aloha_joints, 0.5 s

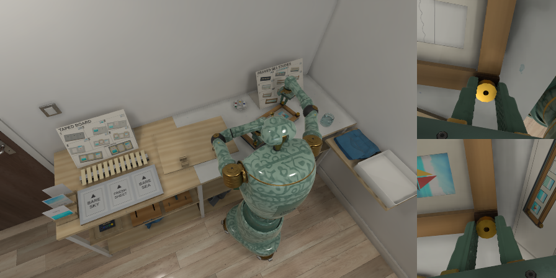R joints 87 43 -61 45 109 -117 106, 621 -470 62, 0 0 -100, 93 37 0, 23. L joints 82 -4 -80 102 121 -132 -109, 362 -88 62, 1 0 -100, -98 -20 -1, 23. Torso joints 247. Base. Camera -354 544 1382, 54 -21 -82, -37 -93 -1
[1.437, -0.061, -1.391, 1.775, 2.106, -2.305, -1.904, 0.21, 1.520, 0.751, -1.072, 0.791, 1.902, -2.047, 1.851, 0.21, 0.247, 0.000, 0.000, 0.000]

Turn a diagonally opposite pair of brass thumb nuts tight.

[1.283, -0.094, -1.263, 1.779, 2.197, -2.616, -2.833, 0.00, 1.545, 0.763, -1.146, 0.800, 1.928, -2.006, 2.888, 0.00, 0.247, 0.000, 0.000, 0.000]
